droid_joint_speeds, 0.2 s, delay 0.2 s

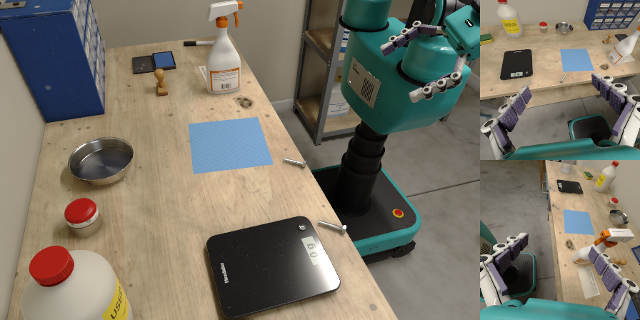R joints 16 -4 129 52 90 89, 402 -75 265, 22 76 -61, 96 -27 1, 116. L joints 70 -13 128 53 85 110, 326 386 264, 78 -19 -59, -7 -97 23, 116. Torso joints 228. Camera 776 891 615, -19 -70 -69, -96 27 0

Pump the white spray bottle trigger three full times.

[-0.01, 0.26, 0.06, 0.00, 0.06, -0.05, 0.03, -0.01, 0.00, 0.00, 0.00, -0.01, 0.01, 0.00, 0.000]
